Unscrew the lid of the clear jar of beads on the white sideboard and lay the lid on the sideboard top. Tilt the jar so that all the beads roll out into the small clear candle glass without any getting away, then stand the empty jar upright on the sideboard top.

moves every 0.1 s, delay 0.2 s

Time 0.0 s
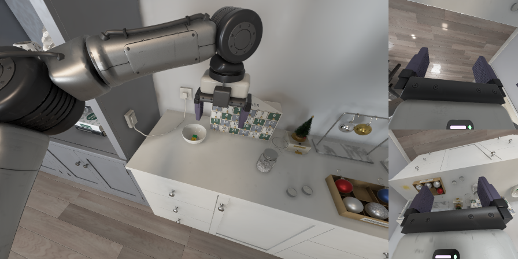C543 R603570263500600500404500528094e623515184 L518557321500600500596500472094e441526297

hold
B505500495
B516500482
B532500465
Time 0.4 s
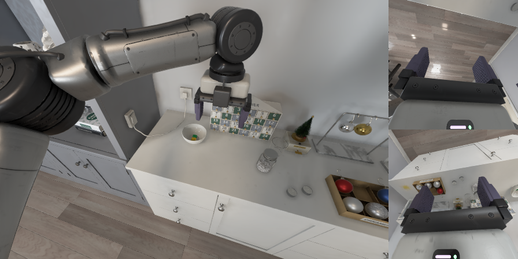C543 R603570263500600500404500528094e623515184 L518557321500600500596500472094e441526298

B545501450
B554503441
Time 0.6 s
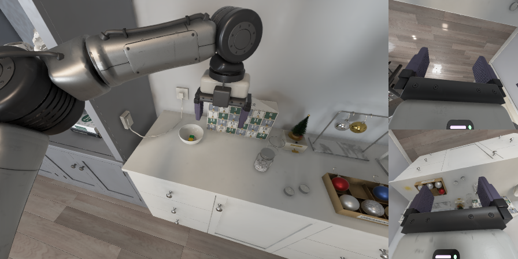C543 R603570262500600500404500528094e623515184 L518558321500600500596500472094e442526298

B556505438
B553507441
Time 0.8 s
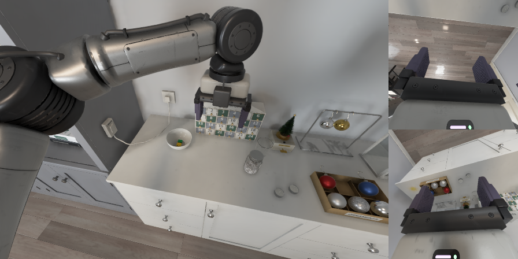C543 R603570263500600500404500528094e623515184 L518557321500600500596500472094e441526297

B544508449
B531507463
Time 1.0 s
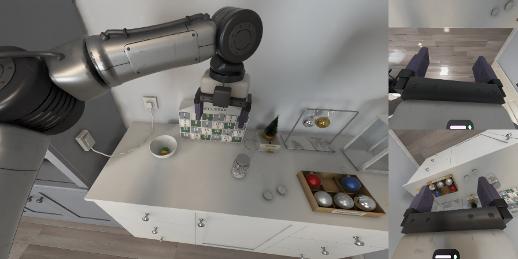C543 R603570263500600500404500528094e623515184 L518557321500600500596500472094e441526297

B516504480
hold
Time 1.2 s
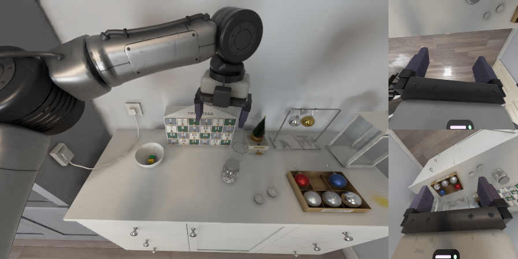C543 R603570263500600500404500528094e623515184 L518557322500600500596500472094e440526294

hold
hold
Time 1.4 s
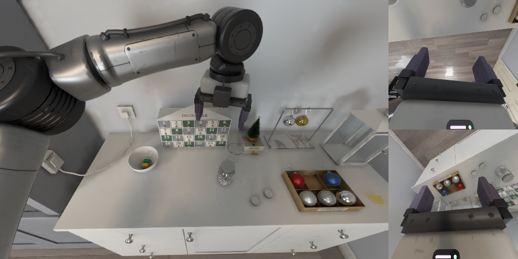C543 R603570263500600500404500528094e623515184 L518557322500600500596500472094e441526297

hold
hold
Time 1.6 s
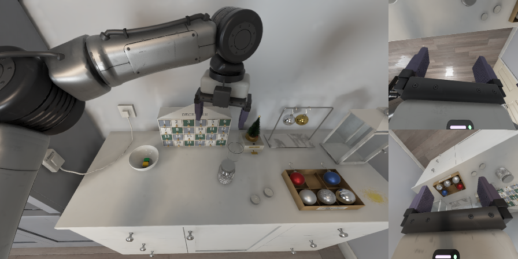C543 R603570263500600500404500528094e623515184 L518557321500600500596500472094e441526298

hold
L500500500500500500488
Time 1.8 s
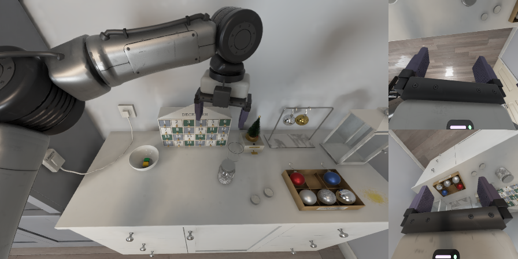C543 R603570263500600500404500528094e623515184 L518557321500600500596500472094e441526297

R501501501501498499500 L501501501500502500500
R503502502502494498500 L501504501500505500500
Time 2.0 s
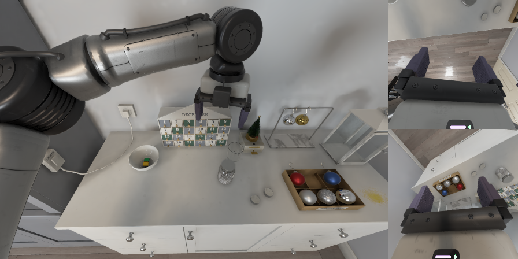C543 R603570263500600500404500528094e623515184 L518557321500600500596500472094e441526297

R505504503504490496500 L502507501500508500500
R507506505505487494500 L503509502500512500500
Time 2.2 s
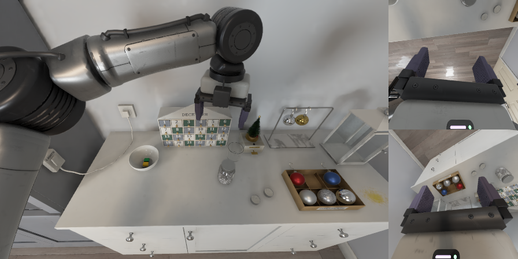C543 R604570263501600501403501525094e623515184 L518558322500600500595500468094e442527298

R509506506506485493500 L503511503500515500500
R511507505507483493500 L504512504500516500500
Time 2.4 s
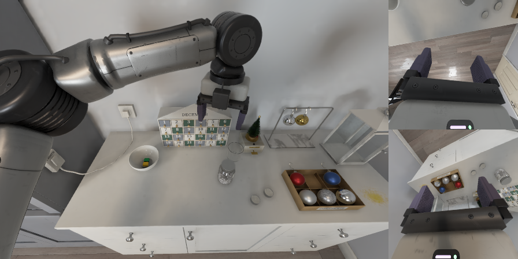C543 R605571264504600504402503518094e624516183 L519559322500600500593500463082e442527298

R512507505507483493500 L504512504500516500500
R513507504507483494500 L504512503500516500500
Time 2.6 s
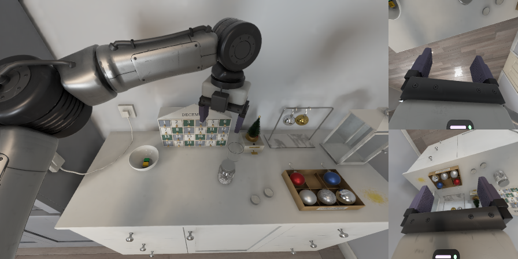C543 R607572265509599509401508507094e625517183 L519562323500600500588500453082e442529299

R514506505507483494500 L504513503500516500500
R515506504507483493500 L504512503500516500500e503507503
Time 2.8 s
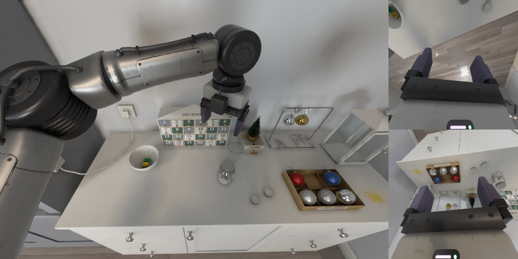C543 R610574266512598518401514491094e628522180 L520565324500600500580500440082e443533301

R515507504507483493500 L504512503500516500500e503506502
R515507504507483493500 L503512504500516500500e503507503
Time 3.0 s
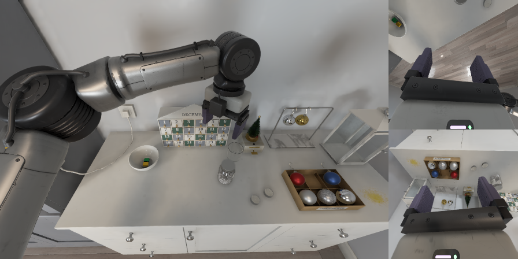C543 R613575267515596524404520480094e630525178 L521568324500600500572500431082e444534301

R515507504507483494500 L503513504500516500500
R514507505508484494500 L504512503500516500500
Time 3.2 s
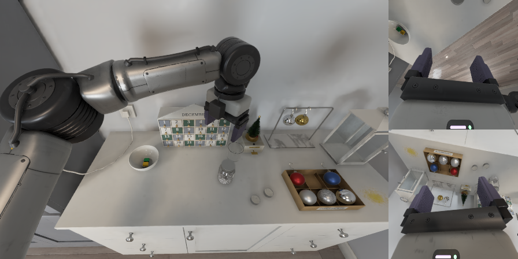C543 R616577268515594529407524471094e631528176 L522570325500600500566500424082e444535301

R513508505508484493500 L504513503500516500500
R513508505509484493500 L504512503500516500500
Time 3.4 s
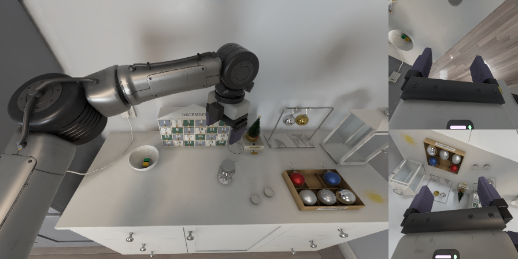C543 R619578269516592536413530461094e633533174 L523573326500600500556500417082e445537302

R512508505509484494500 L504512503500516500500
R512508505509484493500 L504512503500516500500
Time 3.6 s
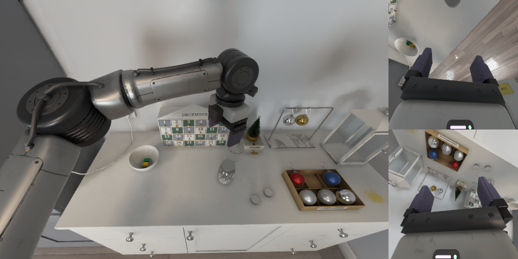C543 R622580270516589544420537453094e636538171 L523575326500600500546500411082e446539303

R511508506509485493500 L504513504500515500500
R509509506510485493500 L504513504500516500500
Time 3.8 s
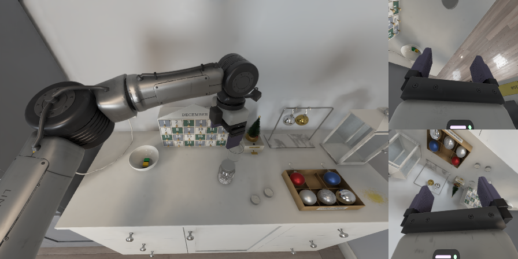C543 R625582271513584553430546445094e638549167 L525578327500600500532500405082e447542304

R508509506510485493500 L504512503500516500500e503505501
R507509506510485493500 L504512503500516500500
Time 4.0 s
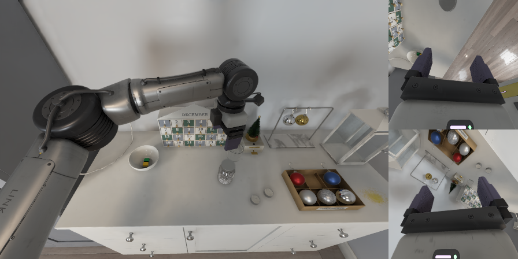C543 R627584272511579560439553442094e640557165 L525581328500600500520500402082e448544305

R505510508510486492500 L503512504500516500500
R504511508511487492500 L504512504500516500500
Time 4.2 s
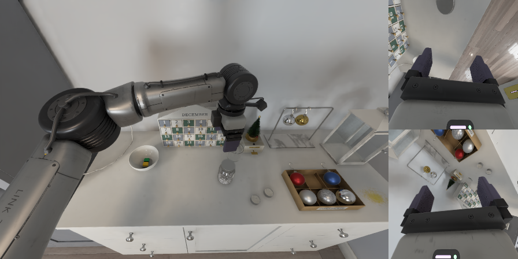C543 R629586274508574567449561439094e641566164 L526584328500600500509500400082e449545305

R502511508512487491500 L504512503500516500500
R501511509512487491500 L504512503500516500500
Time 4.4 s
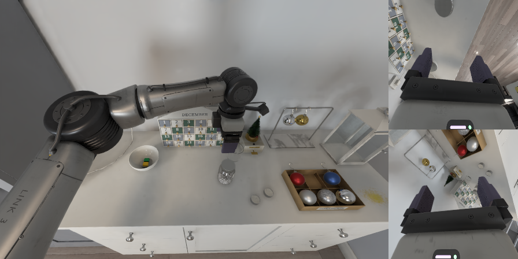C543 R629587275506569572456567439094e641569163 L527586329500600500500500400082e449546305

R498512510511487491500e497525497 L504512503500516500500
R496513510512488490500e497519496 L504513503500516500500
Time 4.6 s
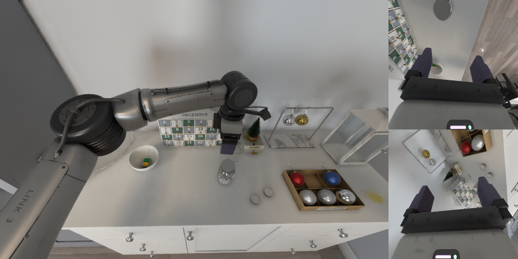C543 R630590277503562578467574442094e640579162 L528588330500600500488500401082e450549306

R493514511512488489500e497518497 L504513504501516500500
R490515511512489489500e497516499 L503512504500516500500
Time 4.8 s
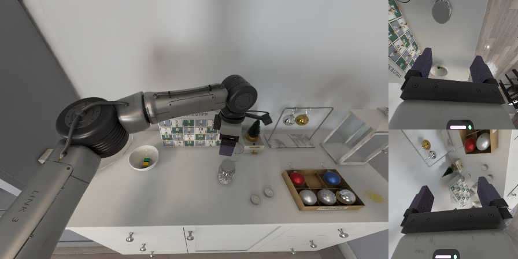C543 R629593280499554584480583447094e639585161 L529591331500600500473499404082e451551306

R488514512512490489500 L503512503500516500500
R487515513512490488500 L504513503500516500500
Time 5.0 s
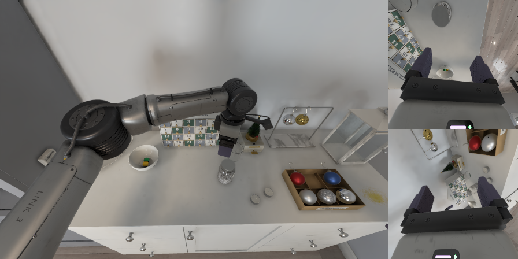C543 R627596282496546589492588454094e639589161 L530594332500600500461500408082e452553306

R484515513512491487500 L504512503500516500500
R481516514512492487500 L504512504500516499500
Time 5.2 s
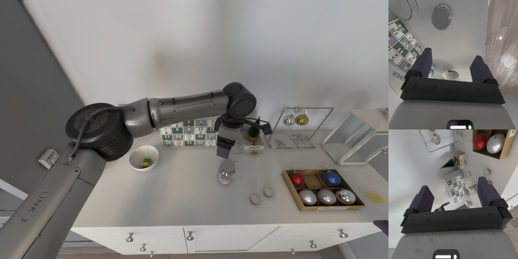C543 R625599284494541591500591459094e639590161 L530596332499600500453500412082e453554306

R477517515512493487500 L503512504500516499500e503504500
R476517515512494486500 L503512503500515500500e505504500
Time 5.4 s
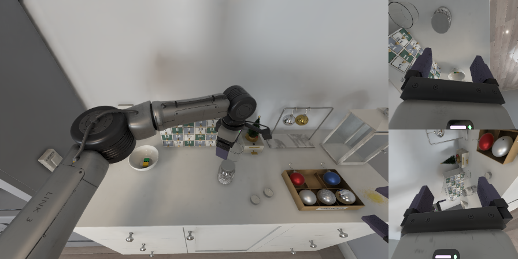C543 R620603288491531594515594470094e638597164 L531600333500600500440500420082e454557307

R475517515511494485500 L504512503500515500500
R473517515510495485500 L504512503500516500500
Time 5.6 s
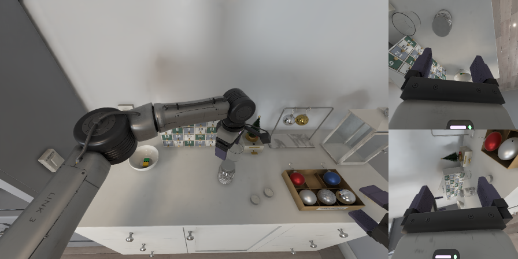C543 R615606291489524596526594479094e635606167 L532602334500600500432500427082e455558307

R471518515510496484500 L504513504501516500500
R468518516510496484500e478542518 L504512504501516500500
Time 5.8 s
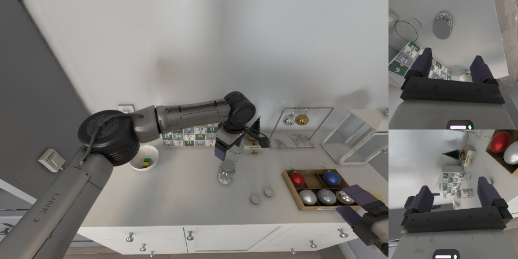C543 R611609294488519597535593486094e634610169 L533604334500600499426500433082e455559307

R468517516509496484500e477538519 L504513503500516500500
R468518516508497484500 L504512503500516500500
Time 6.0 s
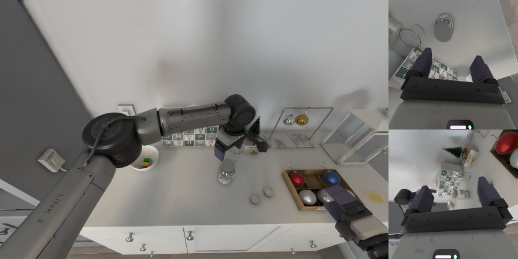C543 R603614298487512598549587496094e627623174 L534608335500600500416500445082e457562307

R467518516508498483500 L504512503500516500500
R464519516508498482500 L503512504500516500500
